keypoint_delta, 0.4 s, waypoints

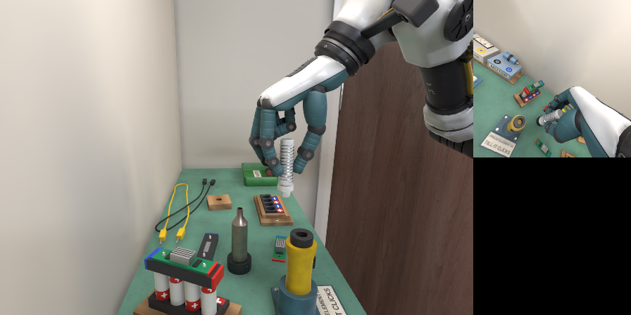R 67 106 353, 0 100 0, -100 0 -2, 11, tips 15 34 123, 24 60 125, 6 59 124, -10 43 56, -22 42 51. Base. Camera 1103, 0 27 96, 100 -1 0

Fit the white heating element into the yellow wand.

R515500457490501501512501500t502517494i498489496m500494498r500500500l500500500 B500500500
